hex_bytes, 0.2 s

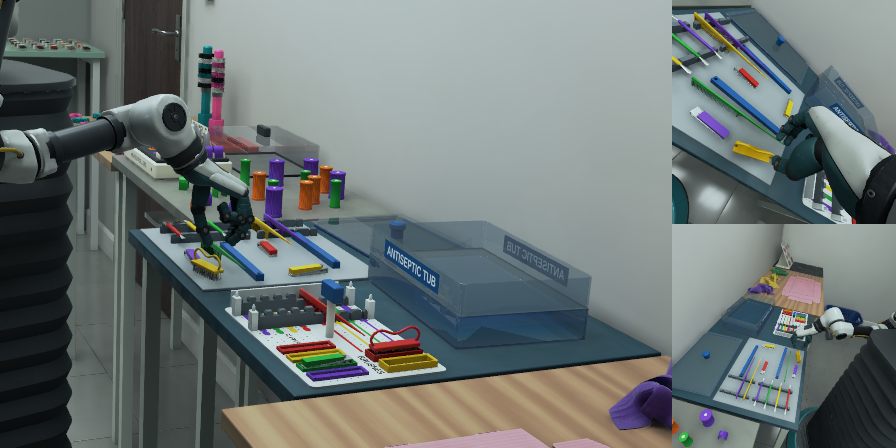R -158 471 1740, 3 100 -2, 88 -2 47, 23, tips 15 28 124, 23 66 125, 7 66 125, -10 40 66, -21 39 59. Base. Camera 542, 2 24 97, 100 -6 0

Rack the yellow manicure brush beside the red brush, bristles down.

93A7AE8187FE8376B8C29800800800800800800800800800800800800800800800800800800
